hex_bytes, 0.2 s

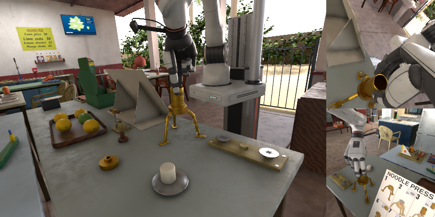R 36 120 615, 0 100 0, 17 0 98, 39, tips 16 36 176, 35 94 178, 9 98 178, -14 59 80, -31 59 73. Base. Camera 1115, -3 30 95, 100 9 0

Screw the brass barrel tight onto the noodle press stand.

800800800800800800D257E679483480482580E805831819806812802800800800800800800
